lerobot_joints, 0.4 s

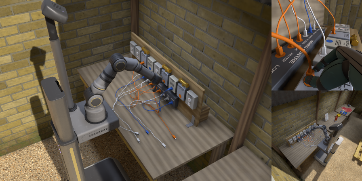R joints 6 33 -2 101 -94 -44 -1, 599 56 182, 73 1 -68, -2 100 0, 3, tips 16 27 104, 14 48 106, 6 38 53. Torso joints 585. Base. Camera -302 -1164 1318, 38 68 -63, 87 -50 -1
{"j1.pos": 6.0, "j2.pos": 32.9, "j3.pos": -1.5, "j4.pos": 100.7, "j5.pos": -94.1, "j6.pos": -43.6, "j7.pos": -1.2, "grip.pos": 4, "thumb_x.pos": 16.1, "thumb_y.pos": 27.4, "thumb_z.pos": 104.2, "index_x.pos": 14.3, "index_y.pos": 47.7, "index_z.pos": 106.0, "middle_x.pos": 5.6, "middle_y.pos": 38.2, "middle_z.pos": 53.0, "t1.pos": 584.7, "forward.pos": 0.0, "left.pos": 0.0, "turn_left.pos": 0.0}

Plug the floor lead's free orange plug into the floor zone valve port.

{"j1.pos": 6.1, "j2.pos": 31.4, "j3.pos": -1.2, "j4.pos": 102.9, "j5.pos": -92.5, "j6.pos": -42.9, "j7.pos": -3.0, "grip.pos": 9, "thumb_x.pos": 16.1, "thumb_y.pos": 24.0, "thumb_z.pos": 104.5, "index_x.pos": 14.3, "index_y.pos": 50.3, "index_z.pos": 106.4, "middle_x.pos": 5.6, "middle_y.pos": 38.2, "middle_z.pos": 52.9, "t1.pos": 584.7, "forward.pos": 0.5, "left.pos": -0.1, "turn_left.pos": 0.0}
